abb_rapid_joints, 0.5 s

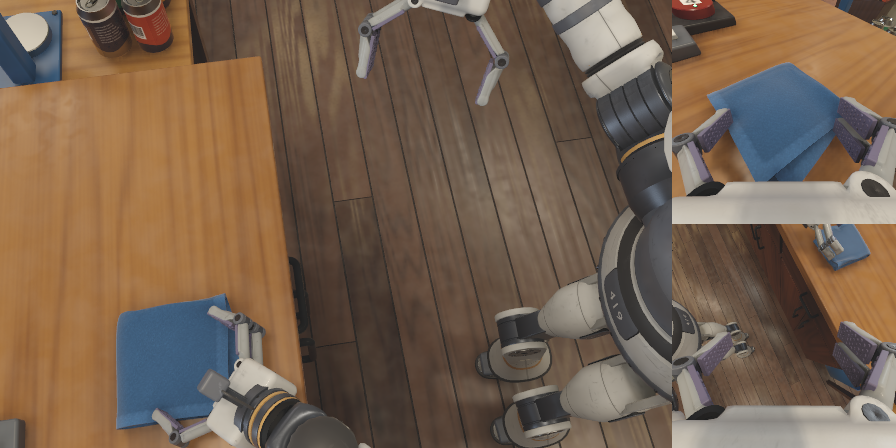R joints 146 61 107 96 128 101 -10, 344 -218 1158, 27 50 -82, 90 -43 3, 120. L joints 108 24 102 71 -98 -44 -168, 651 10 980, 62 -57 -53, -63 -77 10, 120. Torso joints 406. Camera 502 186 1769, -6 -39 -92, -99 15 0
T_ROB_R: MoveAbsJ [145.7,60.7,106.9,96.3,128.4,100.9,-9.9], vmax, fine, tool0;
T_ROB_R: g_MoveTo 120.0;
T_ROB_L: MoveAbsJ [108.3,24.2,101.9,71.1,-98.1,-44.4,-167.7], vmax, fine, tool0;
T_ROB_L: g_MoveTo 120.0;
Set_torso [405.6];

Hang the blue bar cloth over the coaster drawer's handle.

T_ROB_R: MoveAbsJ [145.6,60.7,106.9,96.2,128.3,100.9,-9.9], vmax, fine, tool0;
T_ROB_L: MoveAbsJ [107.1,24.5,101.0,71.7,-98.8,-42.7,-167.4], vmax, fine, tool0;
